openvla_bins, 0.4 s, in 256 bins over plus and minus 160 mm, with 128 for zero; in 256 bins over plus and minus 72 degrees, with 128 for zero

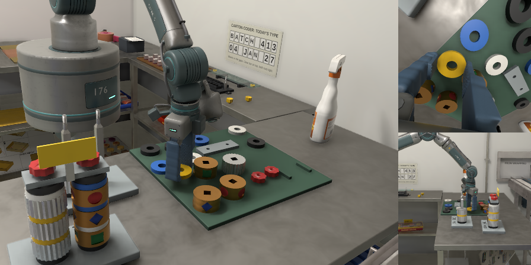R -35 76 888, -2 87 50, 40 -45 80, 53. Camera 477, 7 -91 -41

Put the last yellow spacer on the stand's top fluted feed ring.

116 64 93 128 128 128 116
